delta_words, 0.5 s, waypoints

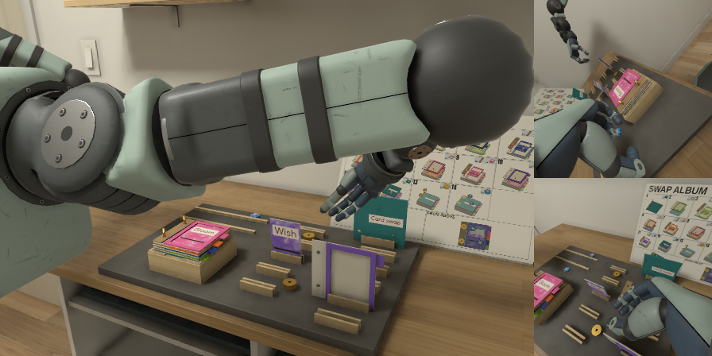R 92 293 686, -72 69 6, 38 33 86, 13, tips 13 27 105, 18 53 106, 3 52 105, -11 53 102. L -277 344 900, 0 100 0, -88 0 47, 24, tips 13 -14 91, 14 -64 91, 5 -36 62, -8 -34 55. Base. Camera 470, -1 33 94, 100 3 0

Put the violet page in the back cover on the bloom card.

R right 77 down 35 near 65 tipaway 17 cw 4 tipright 4 open 1t500500500i500500500m500500500r500500500 L right 0 open 1t500500500i500500500m500499499r500500500 B500500500
